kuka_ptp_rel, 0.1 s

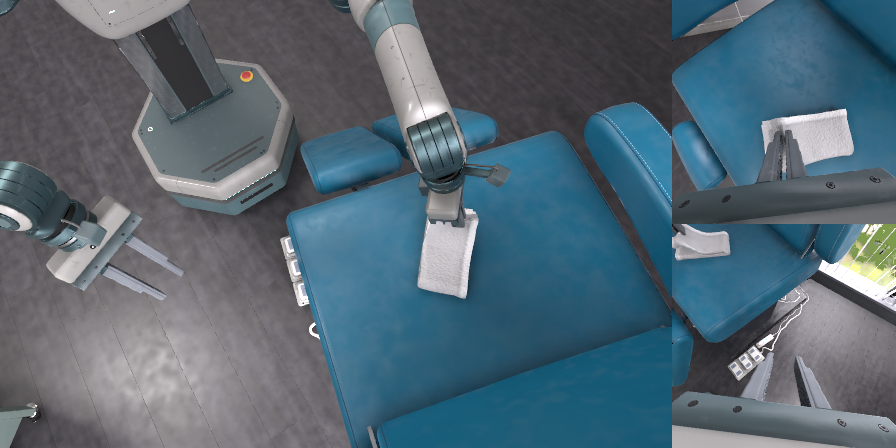R joints 99 46 -94 100 -96 69 -149, 714 -228 801, 38 18 -91, 42 -91 0, 38. L joints 95 12 -112 32 93 -74 65, 891 290 721, 24 23 -94, 69 -72 0, 7. Torso joints 462. Camera 1026 -30 1472, -32 14 -93, 54 84 -6

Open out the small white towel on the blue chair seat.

L: PTP_REL {A1 1.95, A2 0.67, A3 -0.07, A4 4.49, A5 -1.37, A6 0.33, A7 1.77}
L: GRIP(5.6)
